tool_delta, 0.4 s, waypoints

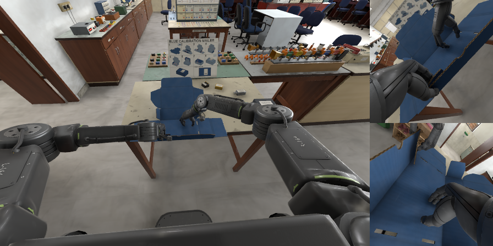R 20 576 471, 9 100 -2, -98 10 19, 38, tips 13 13 105, 18 63 105, 3 66 105, -10 66 102, -23 67 92. L -117 541 361, 0 100 0, -9 0 -100, 13, tips 12 -25 104, 17 -50 105, 3 -51 105, -11 -46 102, -23 -48 92. Base. Head -4 50. Camera 593, 0 77 64, 100 0 0

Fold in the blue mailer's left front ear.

R501499508501500501505t500499500i499510501m500500502r500500500l500501500 L478499452509499498503t500501499i500497500m500497500r500497500l500497500 B501500500
